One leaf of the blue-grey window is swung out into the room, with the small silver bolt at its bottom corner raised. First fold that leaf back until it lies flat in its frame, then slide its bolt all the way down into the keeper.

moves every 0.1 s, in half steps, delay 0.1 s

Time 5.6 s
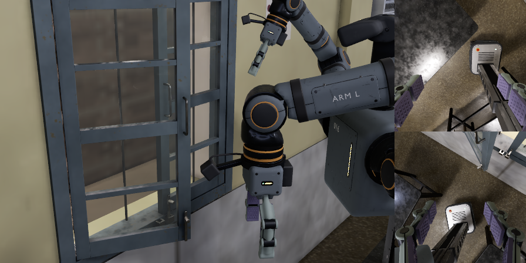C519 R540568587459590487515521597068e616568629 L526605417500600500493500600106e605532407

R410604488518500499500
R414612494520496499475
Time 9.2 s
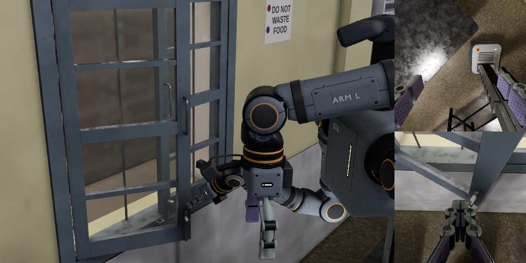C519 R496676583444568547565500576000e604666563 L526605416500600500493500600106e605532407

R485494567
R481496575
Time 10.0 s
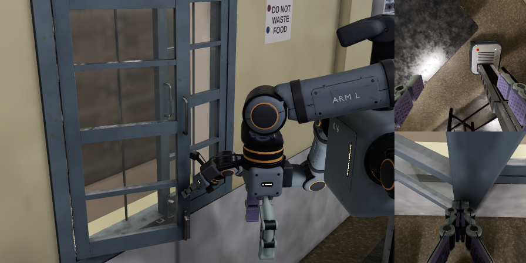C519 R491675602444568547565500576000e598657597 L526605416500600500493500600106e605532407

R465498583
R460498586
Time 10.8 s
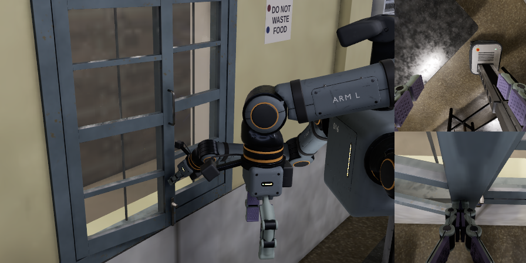C519 R476675628445569547565500576000e589642614 L526605417500600500493500600106e605532407

R454498554
R460498544
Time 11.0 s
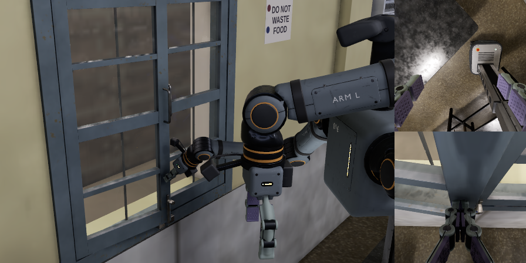C519 R472675633445569547565500576000e585642614 L526605417500600500493500600106e605532407

R467498535
R473498527
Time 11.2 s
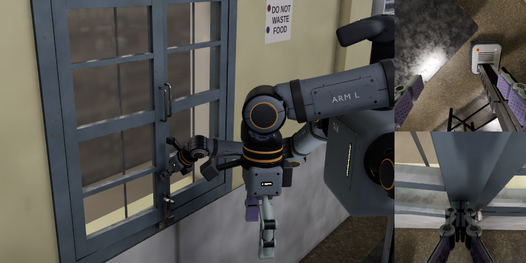C519 R469675637445569547565500576000e582642613 L526605417500600500493500600106e605532407

R479498519
R483498515
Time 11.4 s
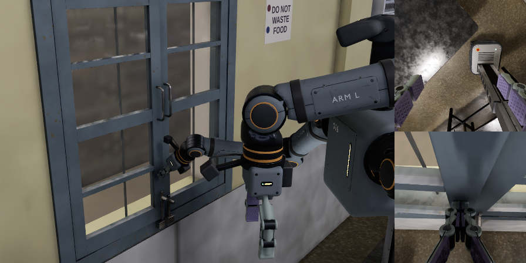C519 R466675639445569547565500576000e580642612 L526605417500600500493500600106e605532407

hold
hold
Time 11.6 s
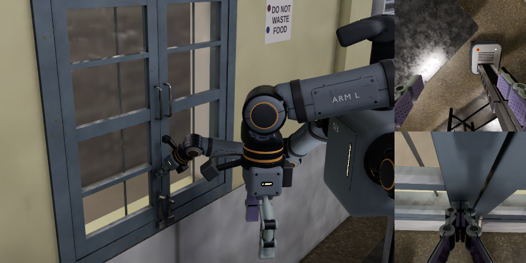C519 R465675640444568547565500576000e578642611 L526605417500600500493500600106e605532407

hold
hold
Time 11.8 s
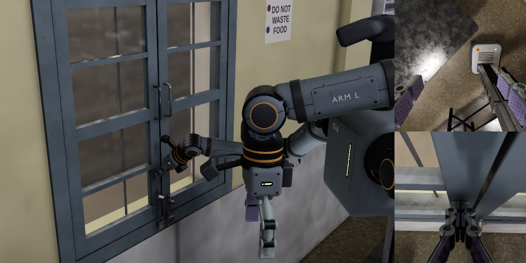C519 R464675641444568547565500576000e577642611 L526605417500600500493500600106e605532407

hold
hold
R504496500
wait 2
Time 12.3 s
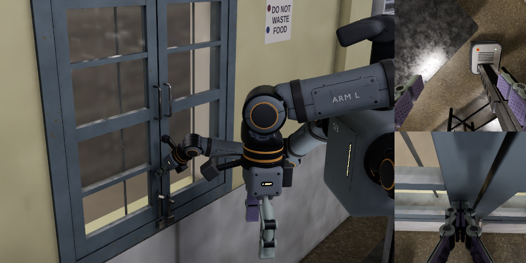C519 R464675641444568547565500576000e577642611 L526605417500600500493500600106e605532407

R504496498
hold
hold
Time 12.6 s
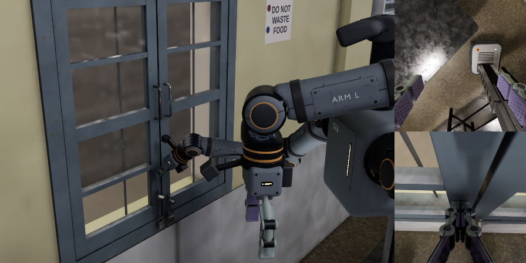C519 R465675641444568547565500576000e578642611 L526605417500600500493500600106e605532407

hold
R516504489500500500536
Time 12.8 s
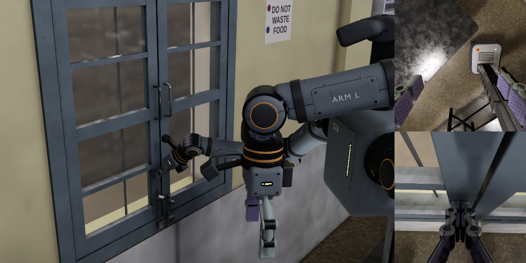C519 R465675641444568547565500576000e578642611 L526605417500600500493500600106e605532407

R529512475
R541530466498500498500
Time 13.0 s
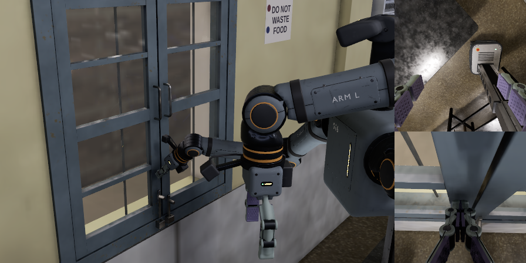C519 R465675640444568547565500576000e578642611 L526605417500600500493500600106e605532407

R546546464496500496500
R537560472494500492500
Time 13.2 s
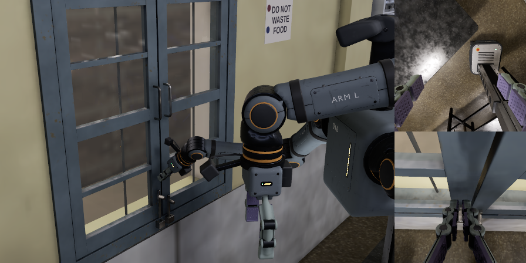C519 R469678637445569547565500576011e581643612 L526605417501600500493500600106e605532407

R525568481492500492500
R508568494492500492500
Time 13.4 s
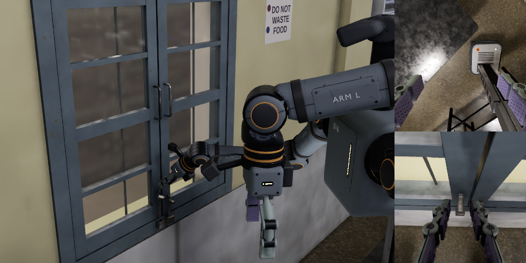C519 R472683635446570546565500576035e584644612 L526605417500600500493500600106e605532407

R498564504494500494500
R487554513496500496500
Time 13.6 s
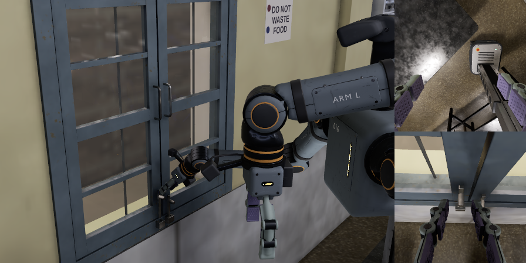C519 R472689634448573545565500576036e584646610 L526605417500600500493500600106e605532407

R483542517
R481532519
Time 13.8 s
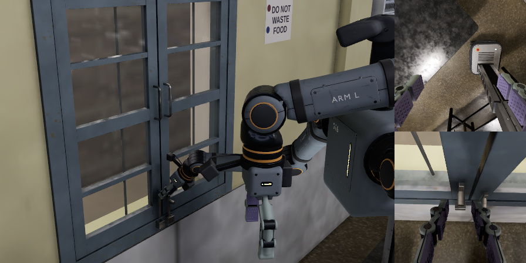C519 R471693636449574544565500576036e582647607 L525605417500600500493500600106e605532407

R483524517
R490514512500500500500
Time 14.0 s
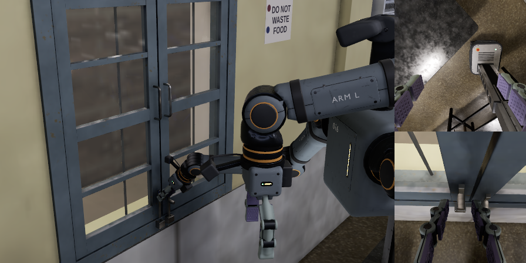C519 R469696637449574544565500576036e580648606 L526605417500600500493500600106e605532407

hold
hold
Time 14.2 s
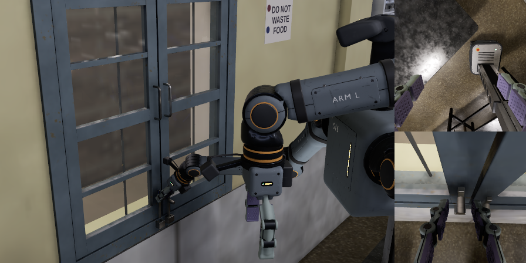C519 R468697638449574544565500576036e578648604 L526605417500600500493500600106e605532407

R502498500500500500464
hold
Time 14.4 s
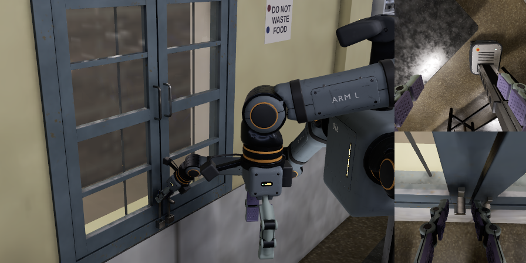C519 R468698638449574544565500576036e578648604 L526605417500600500493500600106e605532407

hold
hold
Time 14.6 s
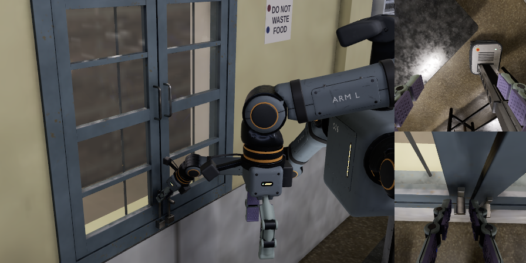C519 R468698638449574544565500576022e578648604 L526605417500600500493500600106e605532407

hold
R500496498
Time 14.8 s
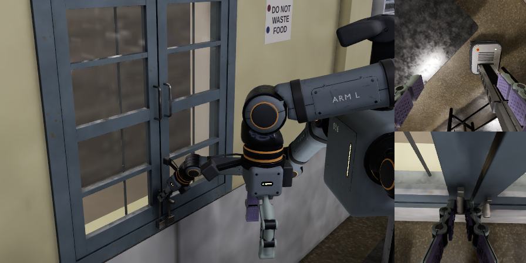C519 R468698639449574544565500576013e578648604 L526605417500600500493500600106e605532407

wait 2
R500500498
R500504498
R500508498
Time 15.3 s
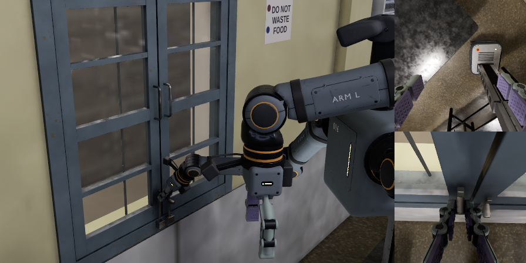C519 R468698639449574544565500576013e578648604 L526605417500600500493500600106e605532407

R500512498
R500514498
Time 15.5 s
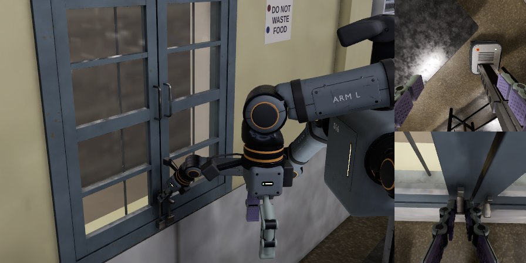C519 R468698639449574544565500576013e577649604 L526605417500600500493500600106e605532407

R500514498
R500514498
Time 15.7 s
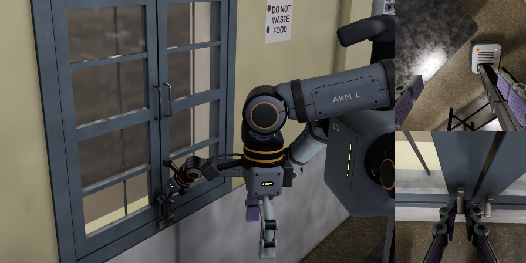C519 R468700639449574544565500576013e577649603 L526605417500600500493500600106e605532407

R500514498
R500514498
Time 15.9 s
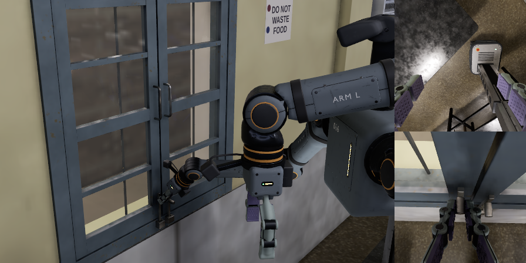C519 R468701639449574544565500576013e577649603 L526605417500600500493500600106e605532407

R500514498
R500514498
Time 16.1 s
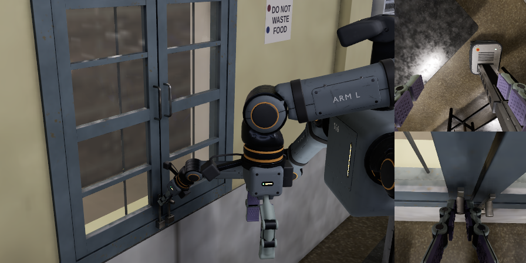C519 R468702639449574544565500576013e577650602 L526605417500600500493500600106e605532407

R500514498
R500514498
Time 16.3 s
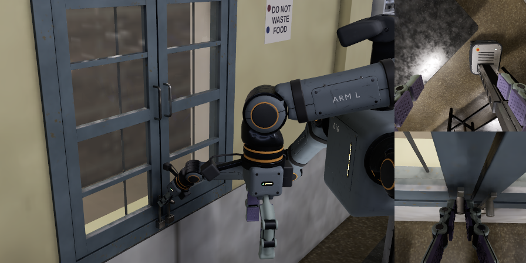C519 R468703639449574544565500576013e577650602 L526605417500600500493500600106e605532407

R500514498
R500516498
